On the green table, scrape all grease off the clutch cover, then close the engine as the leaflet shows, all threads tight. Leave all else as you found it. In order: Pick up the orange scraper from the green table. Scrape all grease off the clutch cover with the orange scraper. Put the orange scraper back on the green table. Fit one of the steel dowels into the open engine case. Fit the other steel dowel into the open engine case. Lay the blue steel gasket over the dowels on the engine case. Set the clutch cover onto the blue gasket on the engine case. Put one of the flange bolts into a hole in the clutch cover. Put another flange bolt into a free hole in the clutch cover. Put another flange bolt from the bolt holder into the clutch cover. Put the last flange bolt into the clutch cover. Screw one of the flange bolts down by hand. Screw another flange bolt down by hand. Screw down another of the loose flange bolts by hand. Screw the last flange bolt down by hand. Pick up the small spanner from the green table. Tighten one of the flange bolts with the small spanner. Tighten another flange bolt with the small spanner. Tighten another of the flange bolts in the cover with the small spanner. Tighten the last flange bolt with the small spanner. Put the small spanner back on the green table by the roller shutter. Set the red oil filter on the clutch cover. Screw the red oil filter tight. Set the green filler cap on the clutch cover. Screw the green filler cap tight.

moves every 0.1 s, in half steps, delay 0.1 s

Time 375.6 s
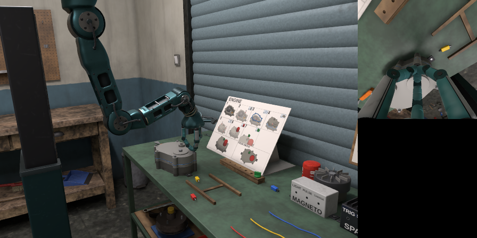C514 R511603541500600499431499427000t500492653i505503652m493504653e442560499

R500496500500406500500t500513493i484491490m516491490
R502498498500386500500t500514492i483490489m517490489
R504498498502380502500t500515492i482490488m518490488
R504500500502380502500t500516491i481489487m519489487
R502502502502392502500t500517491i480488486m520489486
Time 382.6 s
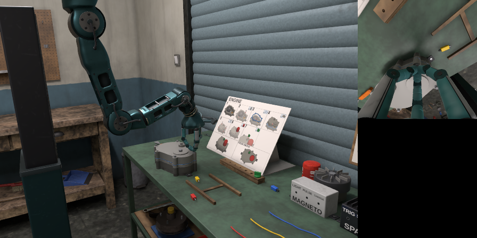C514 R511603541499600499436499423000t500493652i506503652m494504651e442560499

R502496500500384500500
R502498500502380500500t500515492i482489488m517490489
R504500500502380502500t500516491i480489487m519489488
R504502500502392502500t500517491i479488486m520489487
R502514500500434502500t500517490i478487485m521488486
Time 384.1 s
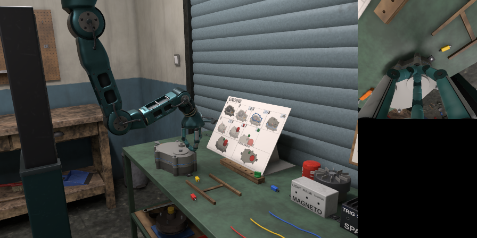C514 R511603541499600500431499427000t500492653i505503652m493504652e442560499

R500496500500406500500t500513493i485491490m515491490
R502498498500384500500t500514493i484491490m516491490
R504498500502380500500t500515492i482490489m518490489
R504498502502380502500i481489488m519489488
R502502502500392502500t500516491i480489487m519489487
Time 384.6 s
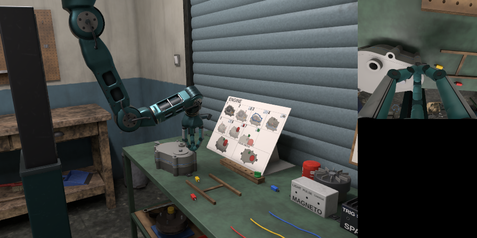C514 R511602541500600499515499401000t500493653i505503653m494504653e451558501

R502514500500434502500t500509495i489493493m511494493
R500524500500488502500t500504498i495497497m505497497
R498522498500552500500i496498498m505497497
R498522498498598500500t500504498m505497497
R498522498498618502500t500504497m505497497
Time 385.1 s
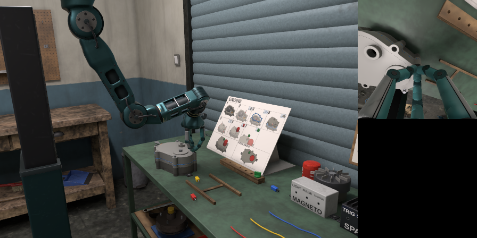C514 R511603541501600500529500404000t500492653i505503651m493504653e457555502

R496520498498622502500t500509495i490495495m511494493
R496520498498624502500t500519489i480488486m522487484
R496516498500612500500t500523486i475486481m527484478
R496504500500568500500t500523486i474485480m528484478
R496494500500514500500t500523485i473484479m528484477
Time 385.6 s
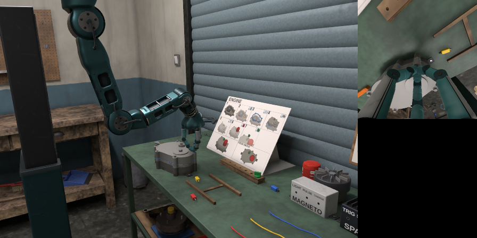C514 R511603541500600500433500425000t500493652i504503651m494504652e443560499

R500492500500452500500t500524484i472484477m529484476
R502494500500404500500t500525484i470483476m530483475
R502498500502384500500
R502500500502380500500
R504500500500380502500i470483475
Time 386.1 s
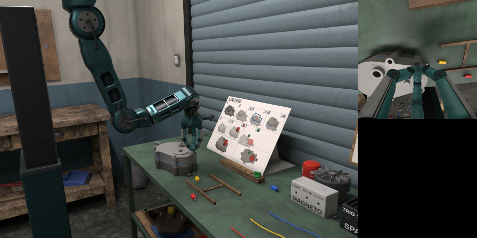C514 R511603541500600499493499400000t500493652i505503652m494503652e448559500

R504502500500392502500
R502514502500434502500
R500522500500488502500t500519488i477487483m523487482
R498520500500552500500t500512493i485492491m515491489
R498522500498598500500t500517489i480488486m521488484
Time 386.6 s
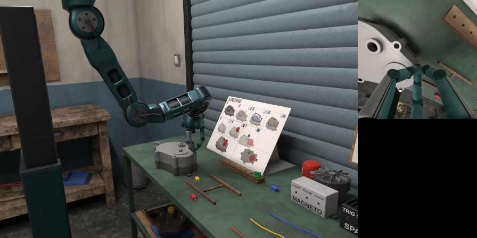C514 R511603541500600500547500411000t500493653i504502651m494504653e459554503

R498522500498618502500t500519489i479488485m522487483
R496520500498622502500t500520488i478487484m524486482
R496520500498624502500i477487483
R496516500500612500500t500522487i475486482m526485480
R496504500500568498500i475485481m527485479
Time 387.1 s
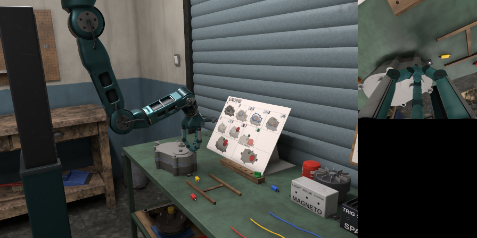C514 R512604541499600499445499416000t500493653i504502651m494504652e445559500

R496494500500514500500t500523486i474485480m527484478
R500494500500452502500t500524485i472484478m528484477
R502496500500404500500t500524484i471483477m529483476
R502498498502384500500t500525484i471483476m530483475
R502498500502380500500t500525483i470483475
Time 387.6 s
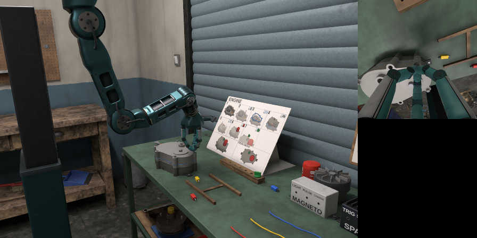C514 R511603541499600499471499404000t500493653i505503652m494503652e445559500

R504498502502380500500m530483474
R502502502500392502500
R502514500500434502500
R500522500500488502500t500522486i474485479m526485479
R500522500500552500500t500515491i482489487m519489486
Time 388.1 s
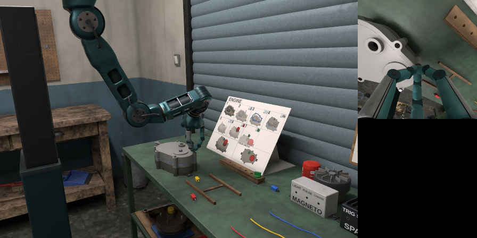C514 R511603541500600500553500415000t500493653i504502651m494504653e459554503

R498522500498598500500t500517489i480489486m521488484
R498520498498618502500t500520487i477487483m524486481
R498520498498624502500t500521487i476486482m525485480
R498520498498624502500t500522486i475486481m526485479
R498520498500612500500t500523486i474485480m528484478
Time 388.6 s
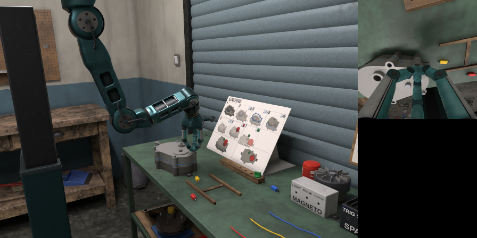C514 R511604541499600499454499411000t500493653i504502651m494504652e445559500

R498520500500568498500t500524485i473484479m528484477
Ri472484478m529483476
Rt500525484i471483477m530483475
Rt500525483
R498516500
R498504500
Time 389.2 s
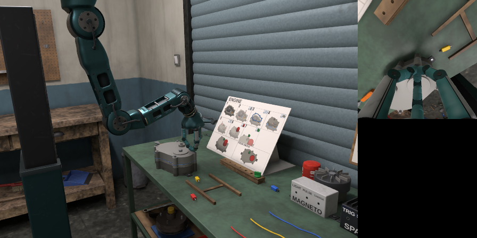C514 R511604541501600500431500428000t500493653i504502651m494504652e442560499

R498494500500492502500i471483476
R498494498500448502500
R500494498500404500500m530483474
R502496498500384500500
R502498500502382500500
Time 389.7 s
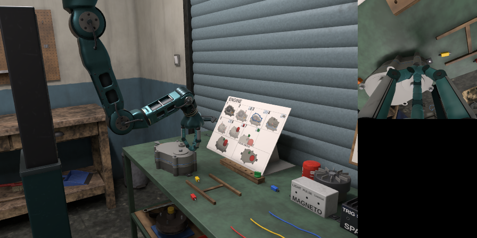C514 R511603541499600499461499408000t500493653i505503652m494503652e445559499

R504500502502380502500
R504504502500392502500
R502514502500434502500
R498522500500488502500t500519488i478487483m522487482
R498520498500552500500t500512493i485492490m514492490
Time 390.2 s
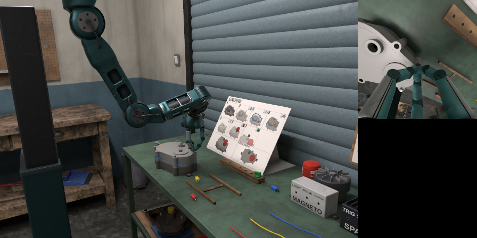C514 R511603541500600500552500415000t500493653i505503652m494503652e459554503

R498520500498598500500t500505497i494496497m506497497
R498520500498618502500t500502498i497498499m503498499
R498520498498622502500m502499499
R496520498498624500500i498499499
R496516498500612500500
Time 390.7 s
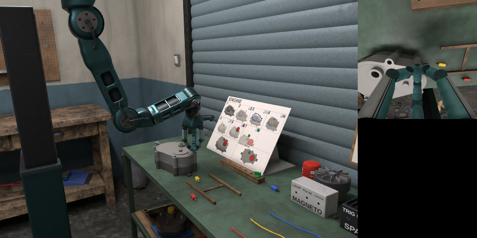C514 R512603541500600499476499403000t500491653i505503651m493504651e448559500

R496504500500568500500m502499499
R496494500500514500500t500503498i498499499
R498494500500452500500
R500496498500406500500
R502496500502384500500
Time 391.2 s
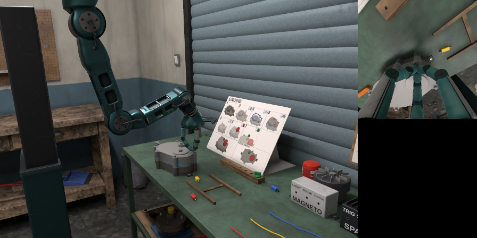C514 R511603541499600499443498418000t500491652i506503651m492504652e443560499

R504498500502380500500
R504500500502380500500
R502502502502392502500
R502512502500434502500
R500522500500488500500
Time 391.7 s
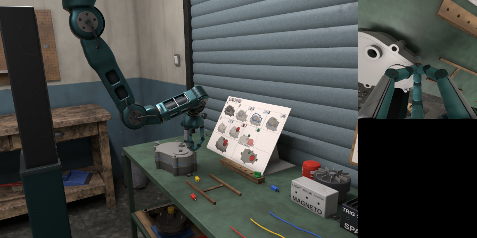C514 R511603541500600500544500410000t500491652i506503651m492504652e457555503

R498518498498552500500
R496516498498598502500
R496516498498618502500t500513493i487492492m515491490
R496516498498622500500t500522487i477486483m525485481
R496516498500622500500t500525484i473484478m529483476
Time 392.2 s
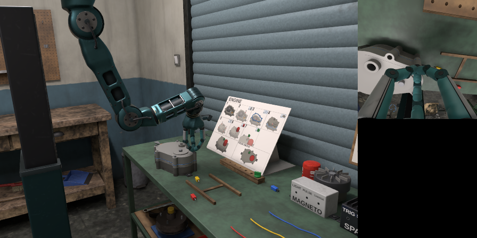C514 R512604541500600499497499400000t500492652i505503650m492504651e451558501

R496512500500610500500
R498500500500568500500i473484479m529483477
R500490500500514498500t500524485
R502490500500452500500i472484478
R500494498500406500500i471483477
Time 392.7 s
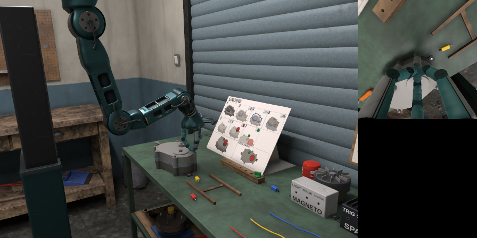C514 R511603541499600499433499426000t500493652i505503650m494503651e442560499

R502498500502384500500t500525484m529483476
R502500500502380500500
R502498502500380500500m530483475
R502502502500392502500
R502514502500434502500
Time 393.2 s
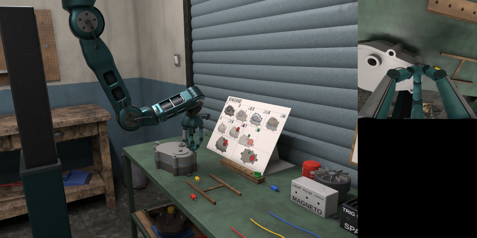C514 R511603541501600499526499404000t500493652i504503651m494503652e454556502

R502522500500490502500t500522486i474485480m526485479
R500520498500552500500t500515491i482489487m518489487
R500520498498598500500t500509495i490494494m510494494
R498520498498618502500t500503498i497498499m503499499
R498520498500622502500t500503498m502499499
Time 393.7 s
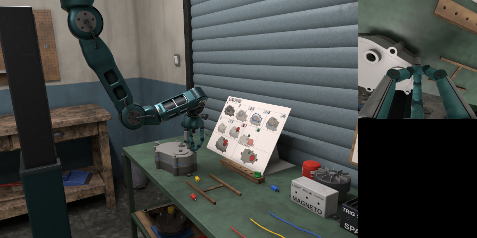C514 R511603541501600499519499402000t500493653i505503651m494503651e454556502

R496518498500622500500t500507496i494496497m508496495
R496514500500612500500t500509496i492496497m510494495
R496502500500568500500t500510495i491495496m511493494
R496492500500514500500t500511495i490494495m513493493
R498494500498452500500t500512494i488493493m514492492
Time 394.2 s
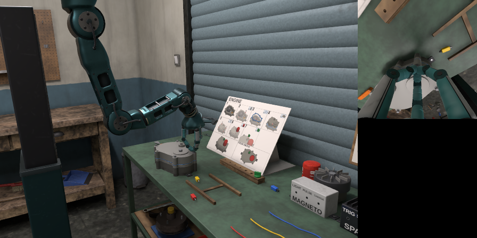C514 R511604541499600500432499427000t500492653i505503651m493504653e442560499

R500496500500406500500t500513494i486492492m515492491
R502496500502384500500t500513493i485491491m516491490
R504498500502380500500t500514492i484491490m517490489
R504500500502380500500t500515492i483490489m518490488
R502502500500392502500t500516491i482489488m519489487
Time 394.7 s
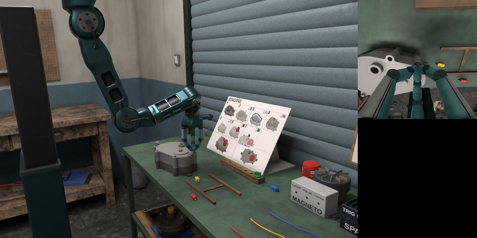C514 R511603541500600499504499400000t500492653i505503652m493504653e451558501

R502512502500434502500t500513493i486492491m515491490
R500522502500488502500t500506497i494497497m506496496
R498520498500552500500t500504498i496498499m505497498
R498518498498598500500t500514492i485492491m516491489
R498518498498618502500t500520487i478488484m524486482
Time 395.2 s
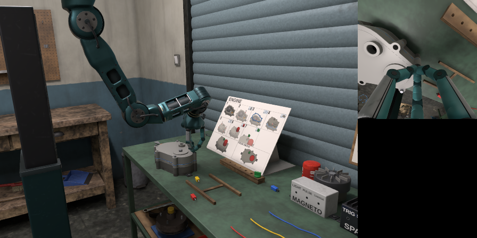C514 R511604541501600500539500408000t500492653i504502651m493504653e457555502

R496518498498624502500t500521487i477487484m525486481
R496518498498624502500t500521487i476486483m525485481
R496514500500612500500t500522487i476486482m526485480
R496504500500568498500t500523486i474485481m527484479
R496494500500518500500t500524485i474485480m528484478
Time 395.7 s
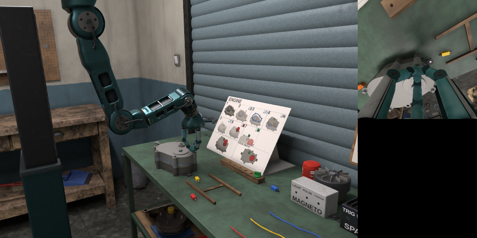C514 R512604541499600499438499422000t500493653i504502651m494504652e443560499

R500484500500474500500i472484478m529483476
R504474500502446500500t500525483i471483476
R504472500502434500500i471483475m530483474
R502472500500430500500
R502474500500430500500
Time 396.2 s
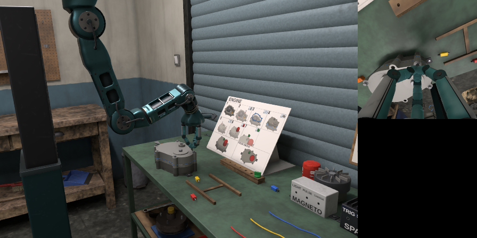C514 R511599541500600500464499407000t500493653i504502651m494504652e448559500

R502478500500438500500
R502486502500464500500
hold
R500500498500498502500t500519488i478487483m523487482
Rt500512493i486492491m515492490
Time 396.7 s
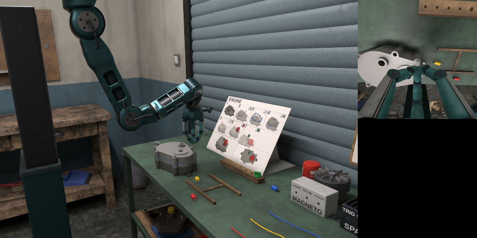C514 R512595541500600499500499400000t500493653i504502651m494503652e453557501

Rt500505497i494497497m506496496
Rt500503498i497498499m503498498
Rt500503497i497498498
Rt500503497i497498498m504498497
R500502500500498500500
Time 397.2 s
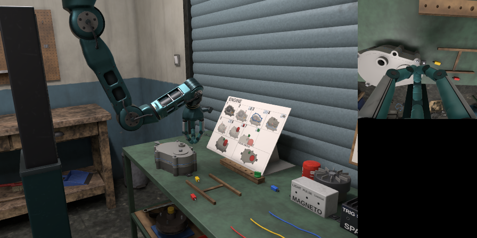C514 R512595541500600500500500400000t500491653i505503652m492504653e453557501

R498510500500484500500
R498516500500470500500
R500518502500464500500
R502520502500462500500
R500520500500462500500i497499498
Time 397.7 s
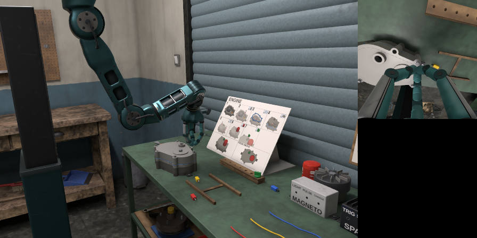C514 R511597541500600499518499402000t500491652i505503652m492505653e455556502

R498520500500464500500
R498518500500464500500
R498520500502466500500
R500522500502480500500m503498498
R500522500500504500500
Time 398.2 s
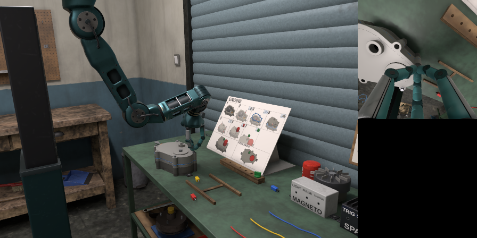C514 R511603541500600500550500413000t500491652i505503651m492504652e459555503

R500518500498554500500i498499500
R498518500498598500500
R498516500500618502500t500503498
R498516500500622502500i499500500
R496516500500620502500
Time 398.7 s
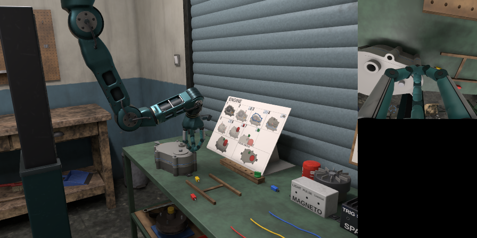C514 R512604541501600499497499400000t500491652i504503650m492505652e450558501

R496514500502608500500
R496502502502570500500t500502499
R496492502
R500492500i499499500m503498498
R500494500
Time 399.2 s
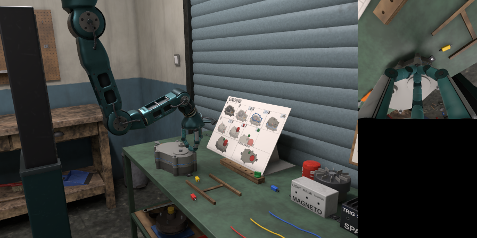C514 R511604541500600500430500429000t500491652i506503651m492505652e442560499

hold
Rt500503499
R500500500500498500500
R500500502500486500500
R502500502500472500500
